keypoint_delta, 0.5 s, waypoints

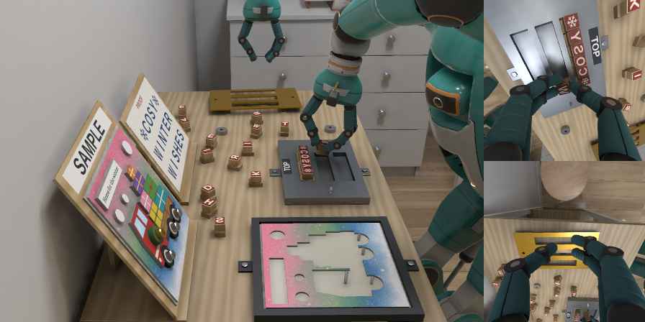R 44 454 1352, -1 100 0, 100 1 10, 21, tips 0 -20 146, 12 18 147, -12 19 147. L 156 507 983, -17 99 -1, -93 -15 34, 13, tips 0 16 145, 12 -11 146, -12 -16 146. Base. Camera 1408, 0 49 87, 100 1 0

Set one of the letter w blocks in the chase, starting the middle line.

R500500500495500500504500501t500500500i500500500m500500500 L492506504520505498512500500t500499500i500498501m500502500 B500500500
